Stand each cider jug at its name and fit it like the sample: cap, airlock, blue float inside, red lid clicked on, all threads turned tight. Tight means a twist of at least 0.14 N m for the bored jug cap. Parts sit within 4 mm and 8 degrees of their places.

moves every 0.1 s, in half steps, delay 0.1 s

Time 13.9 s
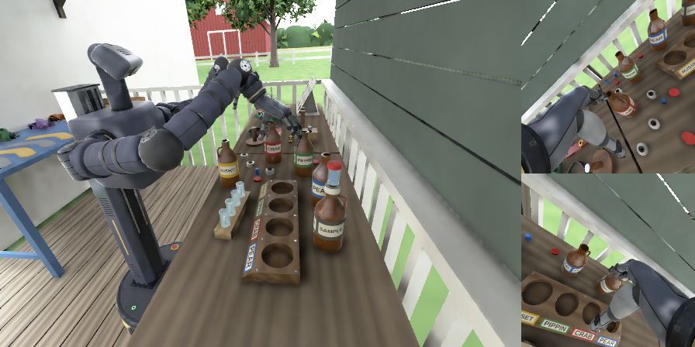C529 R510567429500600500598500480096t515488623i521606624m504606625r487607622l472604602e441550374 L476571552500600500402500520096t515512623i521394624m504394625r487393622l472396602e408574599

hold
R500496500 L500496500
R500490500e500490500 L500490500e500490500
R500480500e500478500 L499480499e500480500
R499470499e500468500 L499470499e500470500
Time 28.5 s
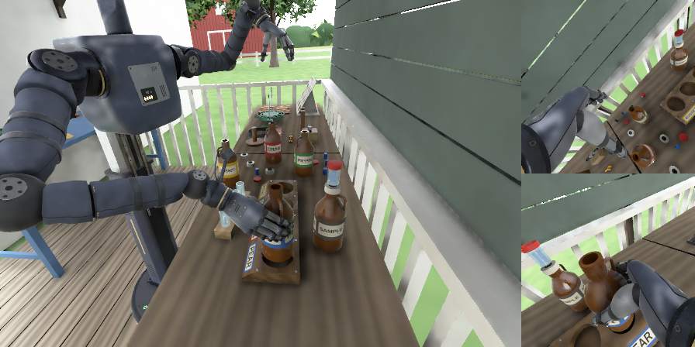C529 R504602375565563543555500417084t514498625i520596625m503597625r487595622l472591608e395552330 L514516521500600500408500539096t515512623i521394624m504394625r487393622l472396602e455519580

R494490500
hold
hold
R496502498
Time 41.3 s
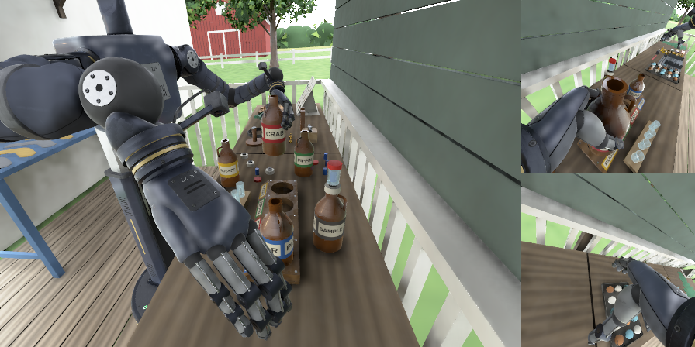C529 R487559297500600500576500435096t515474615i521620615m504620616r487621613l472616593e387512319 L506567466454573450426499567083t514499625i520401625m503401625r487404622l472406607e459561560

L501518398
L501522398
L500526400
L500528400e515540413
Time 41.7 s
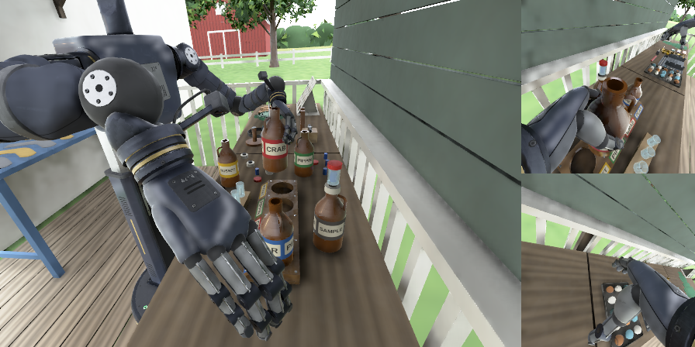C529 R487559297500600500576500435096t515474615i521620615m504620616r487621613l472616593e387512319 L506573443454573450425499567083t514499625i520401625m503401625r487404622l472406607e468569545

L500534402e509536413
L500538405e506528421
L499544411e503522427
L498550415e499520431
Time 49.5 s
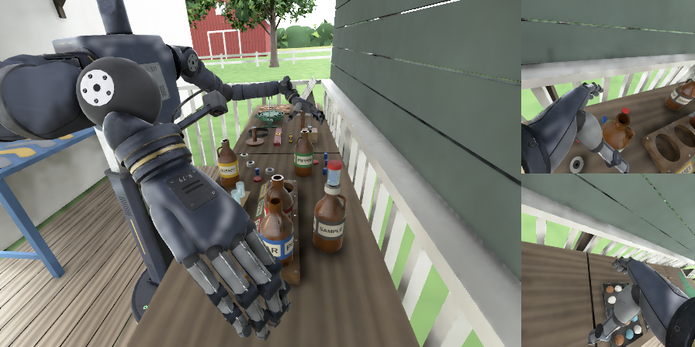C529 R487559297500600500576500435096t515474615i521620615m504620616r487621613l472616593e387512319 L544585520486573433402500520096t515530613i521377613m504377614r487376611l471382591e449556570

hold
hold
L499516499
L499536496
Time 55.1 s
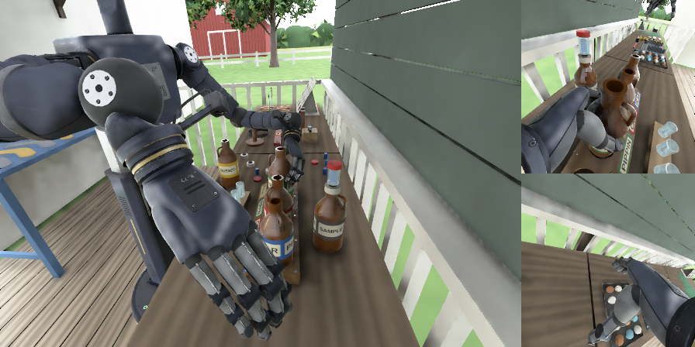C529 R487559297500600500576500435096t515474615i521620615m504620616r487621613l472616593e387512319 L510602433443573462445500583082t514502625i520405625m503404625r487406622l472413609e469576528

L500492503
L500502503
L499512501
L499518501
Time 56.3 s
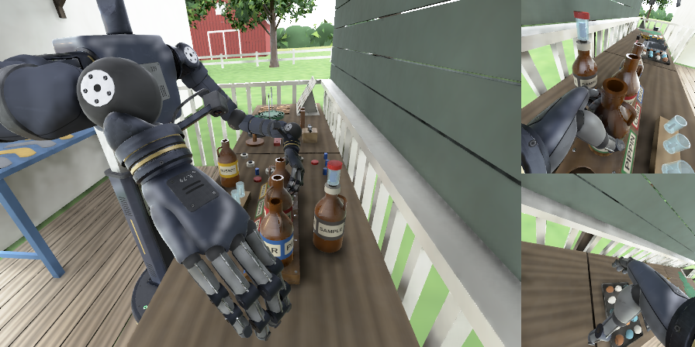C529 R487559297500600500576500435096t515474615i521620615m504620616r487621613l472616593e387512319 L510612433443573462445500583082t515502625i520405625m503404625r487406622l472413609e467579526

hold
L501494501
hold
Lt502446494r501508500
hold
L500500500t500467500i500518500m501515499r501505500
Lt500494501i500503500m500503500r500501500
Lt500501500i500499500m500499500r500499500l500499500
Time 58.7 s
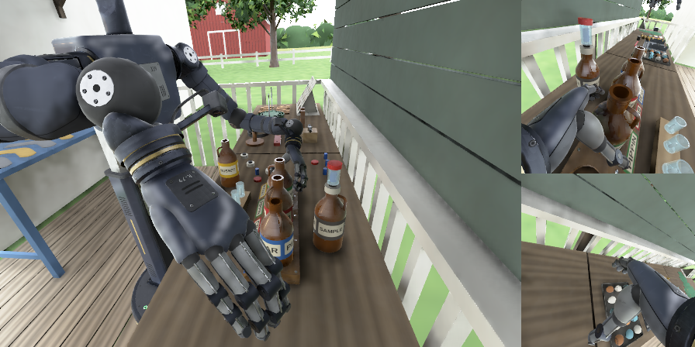C529 R487559297500600500576500435096t515474615i521620615m504620616r487621613l472616593e387512319 L512608435444573462444500583096t516527616i521379615m504379616r488378612l472385594e468577527

L529450520t500501499
L522438524501502501500
L499416528501506501500
L473410541500510500500
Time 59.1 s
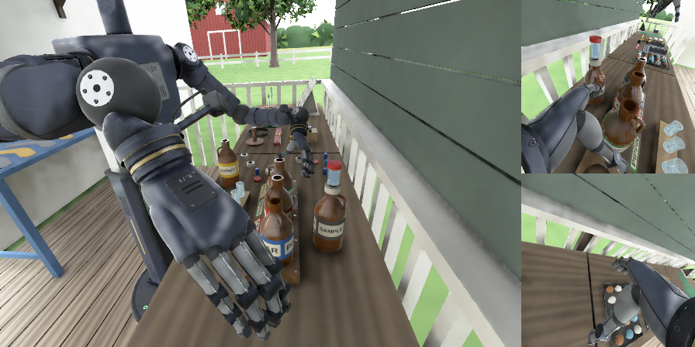C529 R487559297500600500576500435096t515474615i521620615m504620616r487621613l472616593e387512319 L518597439443573463445500583096t515530613i521377613m504377615r488376611l471382591e473573529

L445428561500516500500
L426454576499520501500
L417474584499524501500
L416488588499526501500
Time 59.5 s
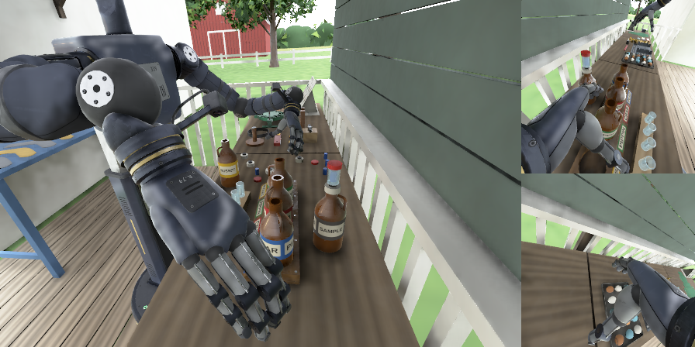C529 R487559297500600500576500435096t515474615i521620615m504620616r487621613l472616593e387512319 L507581452440574469454500589096t515530613i521377613m504377614r488376611l471382591e471568542

L416498588500526503500
L414506587501524501500
L414512587500524500500
L414516587500526503500
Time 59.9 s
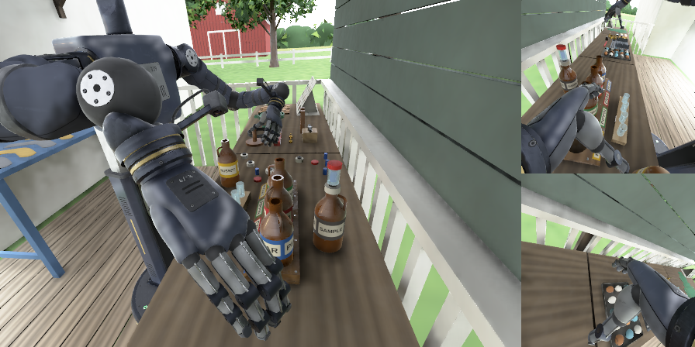C529 R487559297500600500576500435096t515474615i521620615m504620616r487621613l472616593e387512319 L488580472435574481471500596096t515530613i521377613m504377614r488376611l471381591e459562559

L417518584500524503500
L426518576500522500500
L442516561500518500500
L462512541500512503500
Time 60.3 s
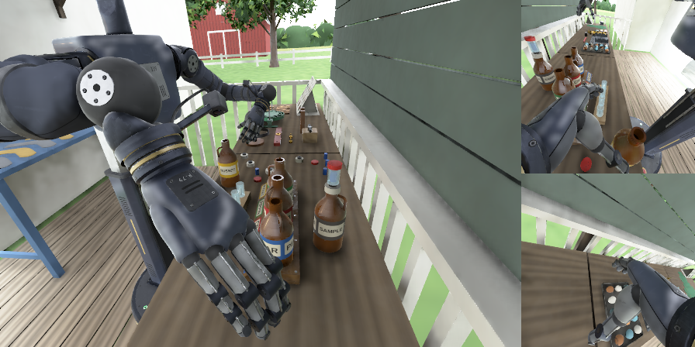C529 R487559297500600500576500435096t515474615i521620615m504620616r487621613l472616593e387512319 L470583490433574492488500599096t515530613i521377613m504377614r488376611l471381591e445553573

L482508519
hold
hold
hold
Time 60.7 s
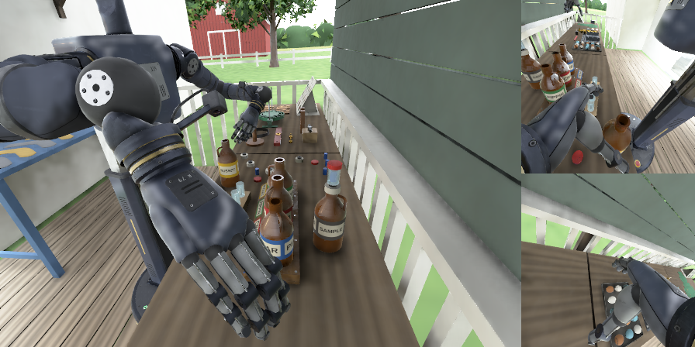C529 R487559297500600500576500435096t515474615i521620615m504620616r487621613l472616593e387512319 L465585496432573496494500600096t515530613i521377613m504377614r488376611l471381591e441551575

L500502500
hold
L500506500
L497520500
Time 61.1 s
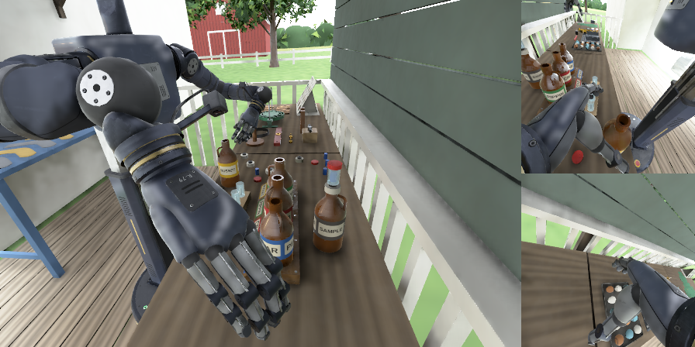C529 R487559297500600500576500435096t515474615i521620615m504620616r487621613l472616593e387512319 L465585496432573496494500600096t515530613i521377613m504377614r488376611l471381591e441551575

L494540500
L492560500
L486572499
L479576498500502497500
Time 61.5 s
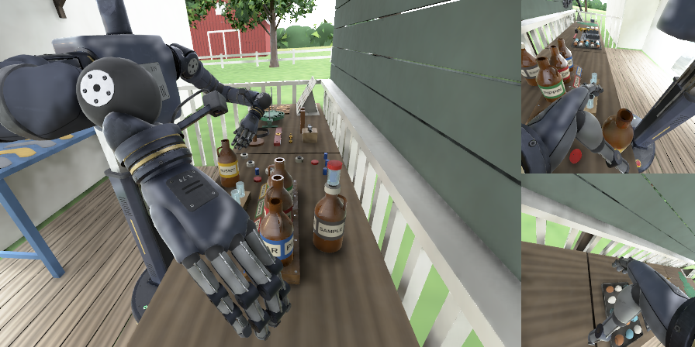C529 R487559297500600500576500435096t515474615i521620615m504620616r487621613l472616593e387512319 L464594496431573496494500600096t515530613i521377613m504377614r488376611l471381591e439555574

L472574499t500495503i500506504m500505504r500506504l501505505
L466566499
L465554497t500495502i500505504m500506504r500505504l500505504
L472538499i500504503m500504503r500503503
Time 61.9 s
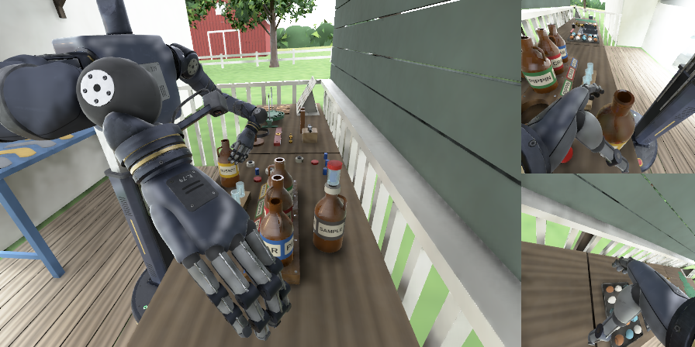C529 R487559297500600500576500435096t515474615i521620615m504620616r487621613l472616593e387512319 L458610496432573496494500600096t515527615i521381616m504380617r488381614l472385594e434560572

L483522499t500498501
L494510500t500498501r500502501
L500502500t500498502i500502501m500501500
Lt500494502i500504502m500503500
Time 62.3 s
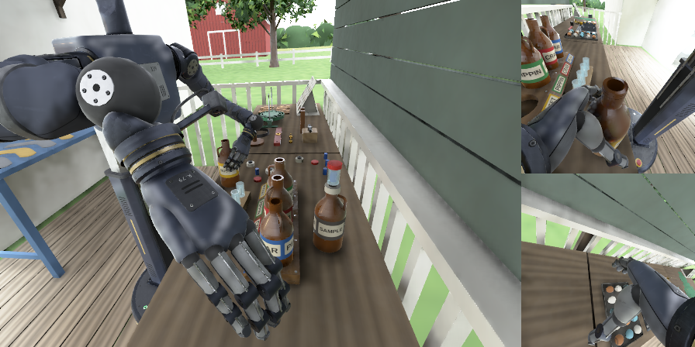C529 R487559297500600500576500435096t515474615i521620615m504620616r487621613l472616593e387512319 L454616495432573496494500600096t515523617i521385619m504384620r488384617l472390598e431562571

Lt500499501i500506504m500507504r500507504l500509506
Lt500489506i500511506m500511505r500512505l500514508
Li500512504m500511504r500512504l500512507
Lt500488505i500513503m500511502r500511502l500508504
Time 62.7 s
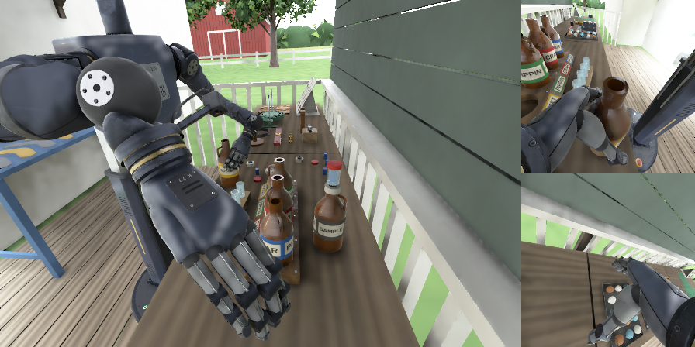C529 R487559297500600500576500435096t515474615i521620615m504620616r487621613l472616593e387512319 L454616495432573496494500600096t515519620i521391623m504391624r488390620l472398604e431561571

Lt500489502i500498499m500512500r500513500
Lt500495501i500503501m500501500r500507500l500499500
Lt500477504i500516503m500503501l500498499
Lt501458501i500528503m500510501r500505501
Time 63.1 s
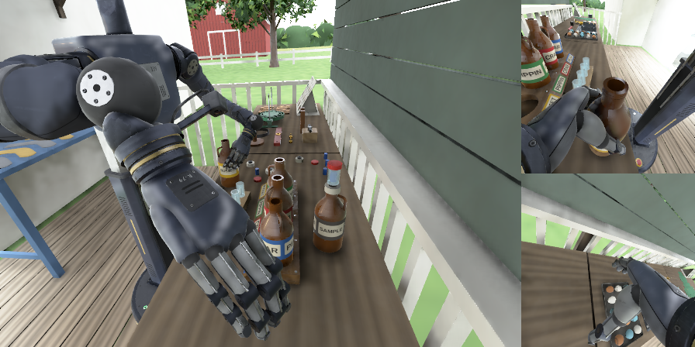C529 R487559297500600500576500435096t515474615i521620615m504620616r487621613l472616593e387512319 L454616495432573496494500600092t515507624i521397624m504402625r488404621l472405607e431561571

Lt502447497i499530501m500513500r500508501
Lr500509501
Lt503447496i499531499m500517499r500510500l500502501
hold
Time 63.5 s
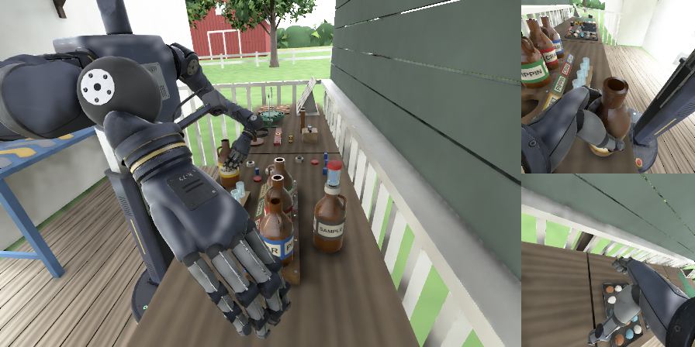C529 R487559298500600500576500435096t515474615i521620615m504620616r487621613l472616593e387512319 L454615496432573496494500600083t515502625i521404625m504403626r487405622l473405607e431561571

Lt502448496r501510500
L500494497
L500478497
L509458492501496501500
L526440484500490500500
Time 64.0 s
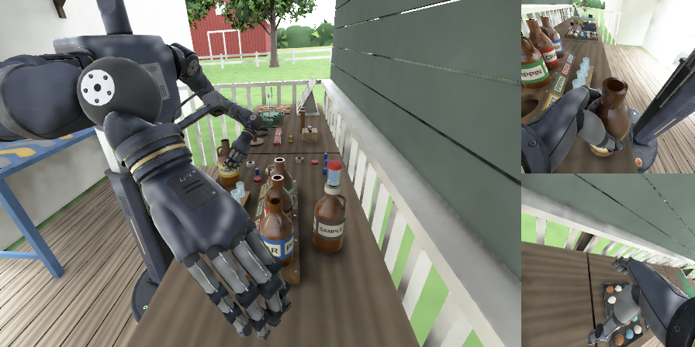C529 R487559297500600500576500435096t515474615i521620615m504620616r487621613l472616593e387512319 L454615496432574496494500600083t513502625i521404625m504403626r487405622l473407608e430561572

L549432474499482499500
L574442462500474500500
L590458456500468500500
L593470453500464500500
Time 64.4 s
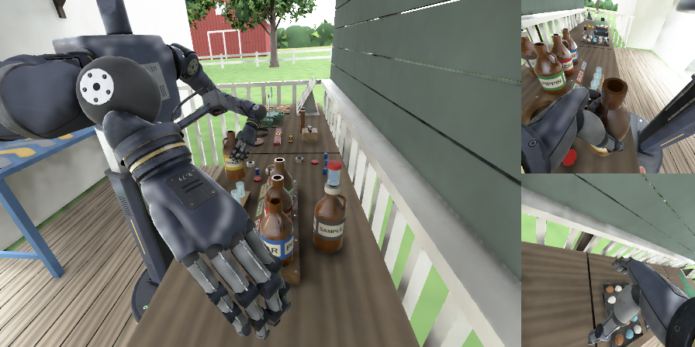C529 R487559297500600500576500435096t515474615i521620615m504620616r487621613l472616593e387512319 L464603490433573488481499598083t513502625i521404625m504403626r487405621l473407608e435560571

L593478453499462499500t506448496i499529500r501511501
L591482451499464499500
L591484451499464499500
L593488450499462499500
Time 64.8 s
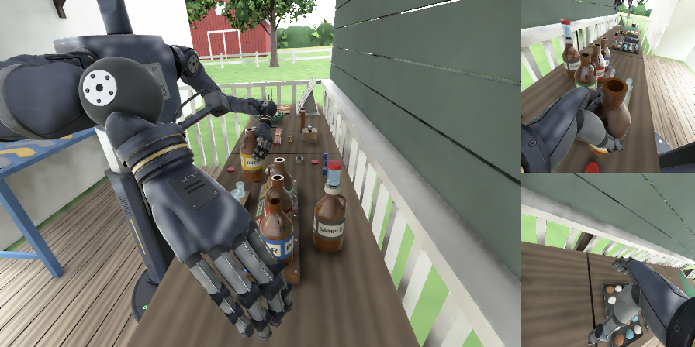C529 R487559297500600500576500435096t515474615i521620615m504620616r487621613l472616593e387512319 L485599479438573470455499590083t514502625i520404625m503403626r487405622l473407608e443565565

L591492451500464497500
L587496455500466497500
L575500461500470497500
L554504472500478497500
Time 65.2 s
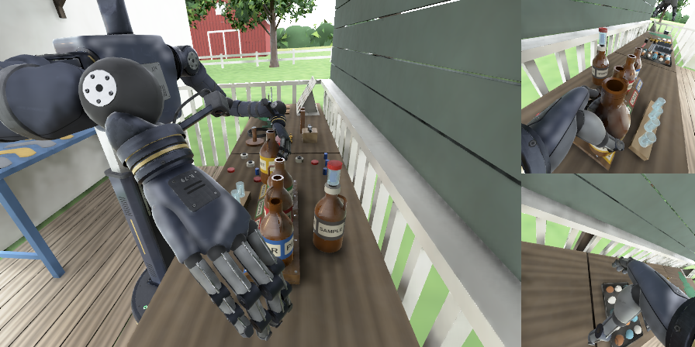C529 R487559297500600500576500435096t515474615i521620615m504620616r487621613l472616593e387512319 L505599467448573455433499575083t514502625i520404625m503403626r486405622l473407608e451571556

L532504484500486497500
L512500495
hold
hold
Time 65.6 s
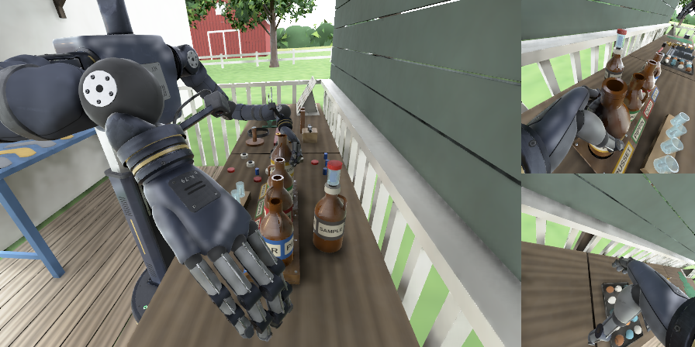C529 R487559297500600500576500435096t515474615i521620615m504620616r487621613l472616593e387512319 L513602463454573449425499567083t514502625i520404625m503403626r486405622l473407608e454573551

Lt505449497m501517499r502510500
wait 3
L499492501
L497490503
hold
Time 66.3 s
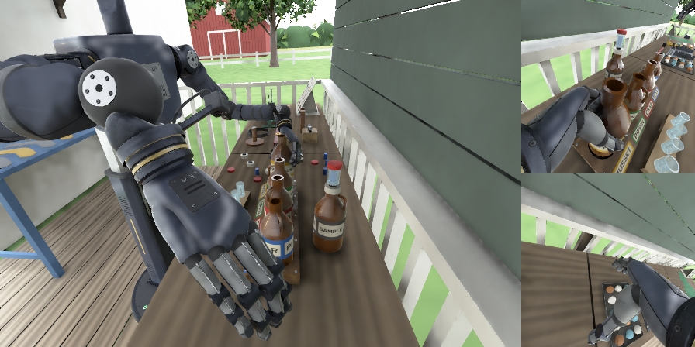C529 R487559297500600500576500435096t515474615i521620615m504620616r487621613l472616593e387512319 L513602463454573449425500567083t514502625i520404625m503403626r487405622l473407608e454573551

Lt504450497i499530500
hold
hold
L499502501
L497512503
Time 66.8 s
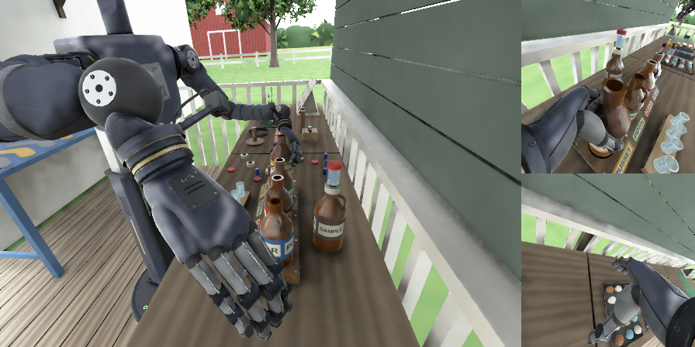C529 R487559297500600500576500435096t515474615i521620615m504620616r487621613l472616593e387512319 L513602463455573449425500567083t514502625i519404625m503403626r487405622l473407608e454573551

L496520501
L497520500
L499520501
L499520501
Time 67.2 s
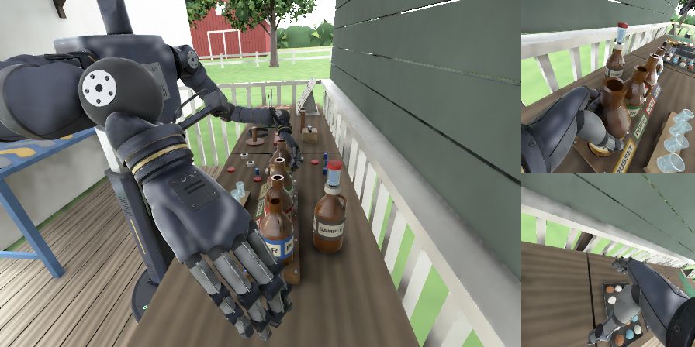C529 R487559297500600500576500435096t515474615i521620615m504620616r487621613l472616593e387512319 L513608463454573449425500567083t514502625i519404625m503403626r486405622l473407608e452575550

L499516501
L500510503
hold
hold
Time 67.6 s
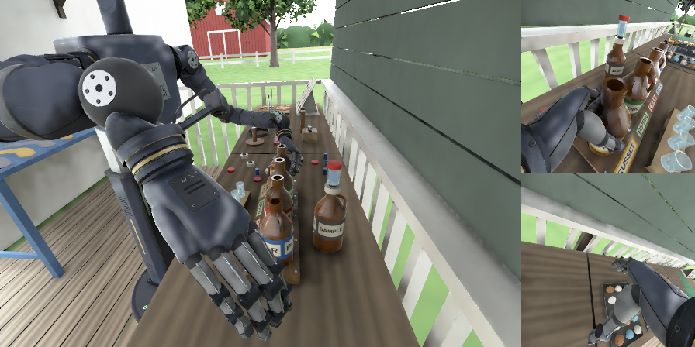C529 R487559297500600500576500435096t515474615i521620615m504620616r487621613l472616593e387512319 L513612463455573449425500567083t515502625i520404625m503403626r487405622l473407608e452576549

L500496500t502450497r502511501
L500496500500498500500
hold
L500496503500500500500
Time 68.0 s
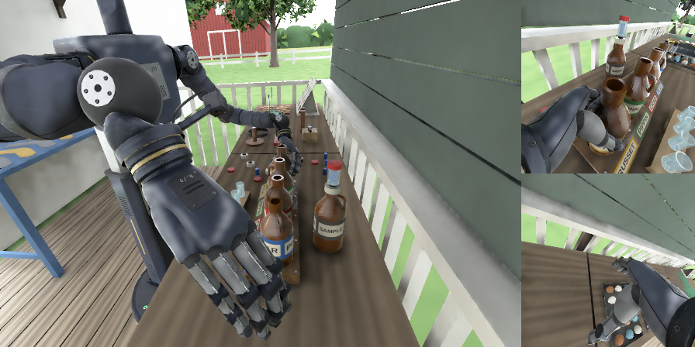C529 R487559297500600500576500435096t515474615i521620615m504620616r487621613l472616593e387512319 L513612463455573449425500566083t515502625i520404625m503403626r487405622l473407608e451576549

Lt501451497r502510500
L501492501
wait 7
Lt502454498i500529500m502517499
L497498500t500478502i500514501m501508500r501505500
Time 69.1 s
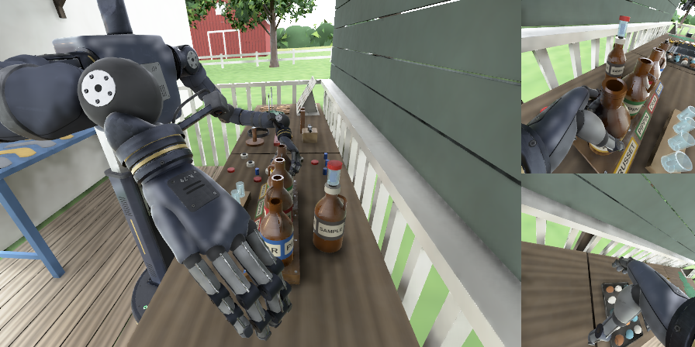C529 R487559297500600500576500435096t515474615i521620615m504620616r487621613l472616593e387512319 L513612463455573449425500566083t514502625i520404625m503403626r487405622l473407608e451576549

Lt500501500i500500501m499500500r500499500
L499498501t500501499i499498500m500498500r500498500l500498499
Lt500501499i499498500m500497500r500497500l500497499
Lt501502498i500498500m500496500r500496500l500496498
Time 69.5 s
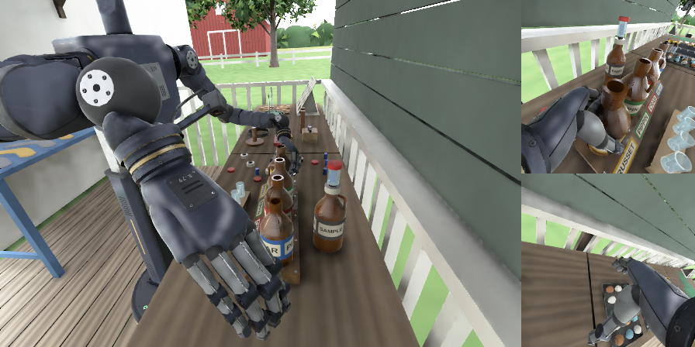C529 R487559297500600500576500435096t515474615i521620615m504620616r487621613l472616593e387512319 L513612463455573449425500566089t513506624i520401625m503401626r487404622l473407608e451576549

Lt500509496i500490498m500490498r500491499l500492496
Lt501512495i501488496m501491497r501488498l499486492
Lt501509497i501493497m501493498r501490498l498486492
Lt501503500i501499499l499490494
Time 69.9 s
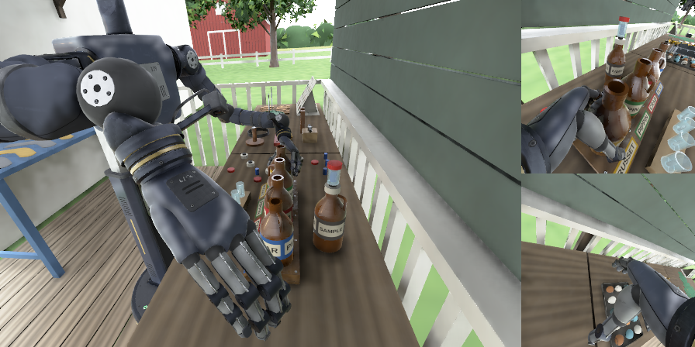C529 R487559297500600500576500435096t515474615i521620615m504620616r487621613l472616593e387512319 L513612463455573449425500566096t514515620i520391623m504392624r487393621l473399604e451576549

Li501497498m500497499r500496498l499494496
L505490506t500507497i501485490m500490493r500491494l500490493
L511476515t501510495i501483488m500490493r500491494
L519454523t500508495i500487491r500493495
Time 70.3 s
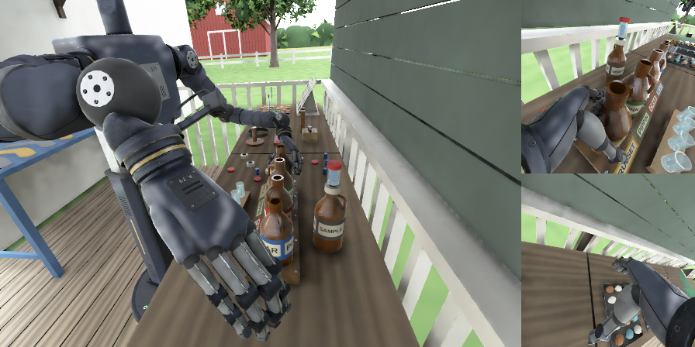C529 R487559297500600500576500435096t515474615i521620615m504620616r487621613l472616593e387512319 L514610464455573449425500566096t515520619i521385619m504384620r487384616l473390598e452576549

L527434529t499504497i500498498l499495496
L527422529t500501499i500503502l499496496
L520418525
L514426515
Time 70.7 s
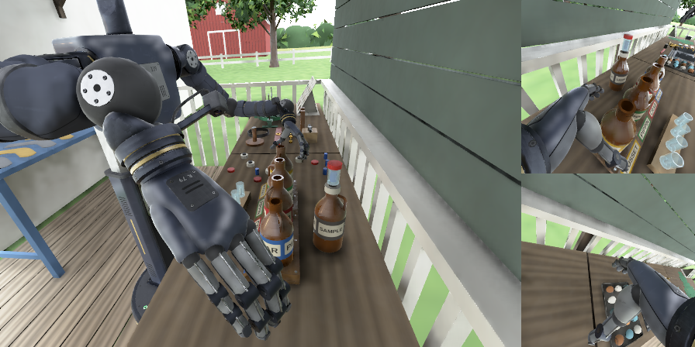C529 R487559297500600500576500435096t515474615i521620615m504620616r487621613l472616593e387512319 L519596470455573449425500566096t515526615i521379615m504380616r487380613l472385594e456571553

L505442506
L501464501
hold
L500498500
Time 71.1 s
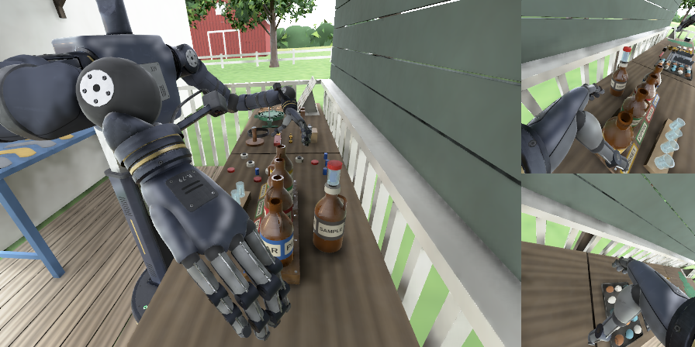C529 R487559297500600500576500435096t515474615i521620615m504620616r487621613l472616593e387512319 L520585471455574449425500566096t515526615i521380615m504380616r487379613l472386595e459566556

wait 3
L500500500
L503502500
hold
hold
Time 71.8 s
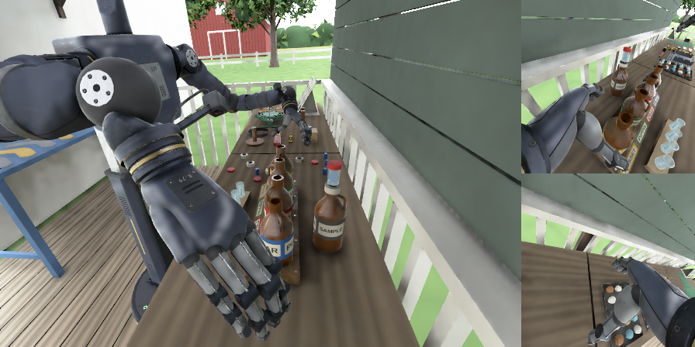C529 R487559297500600500576500435096t515474615i521620615m504620616r487621613l472616593e387512319 L520585471455573449425500566096t515526615i521380615m504380616r487379613l472386595e460566556

hold
Li500501501
Lt500497502i501504504m501503502r500510504l499498498
Lt501492505i502509507m501507505r500547502l501523511
Lt500488507i502513508m502511508r502574476l504558505
Lt502490506m502511507r503564456l507572476
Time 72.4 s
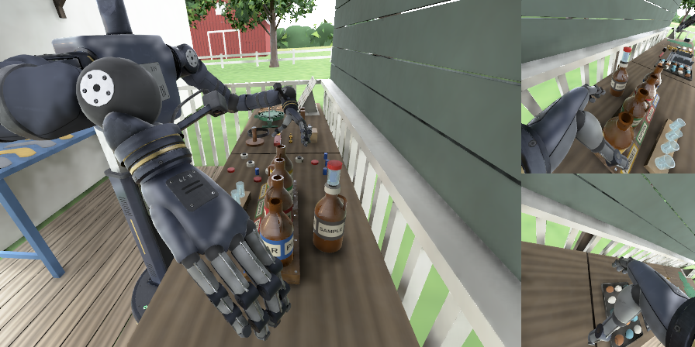C529 R487559297500600500576500435096t515474615i521620615m504620616r487621613l472616593e387512319 L520585471455573449425500566096t515523617i522383619m505382619r487396618l472390598e460566556

Lr503531458l505548455
Lt499497501l503518463
Lr500501493l500501483
Lr500500494l501500495
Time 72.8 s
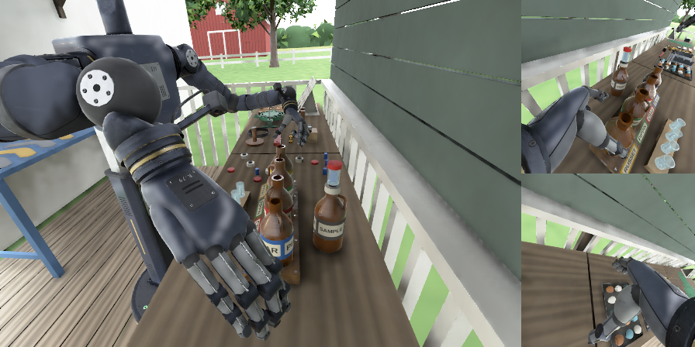C529 R487559297500600500576500435096t515474615i521620615m504620616r487621613l472616593e387512319 L520585471455573449425500566096t517513623i523394624m506393625r490460573l478461565e460566556

Lt500497501i500503501m500501500r500500495
L493490510501502499500t500486502i500512502m500510500
L483476526504502496500t500483501i500514501m500512500
L468484554509504492500i500512500m500511500
